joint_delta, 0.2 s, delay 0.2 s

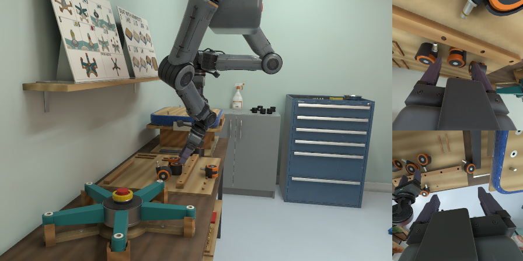R joints -43 16 -2 141 59 -102 -45, 170 -330 312, 0 0 -100, 0 -100 0, 94. L joints 26 -5 -114 68 -12 -78 -45, 201 -92 85, 46 9 -88, -18 98 0, 74. Torso joints 661. Base. Camera -43 1246 474, 14 -97 -19, -99 -14 3

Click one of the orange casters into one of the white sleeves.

R500500499500500500501500 L493477500412499568488500
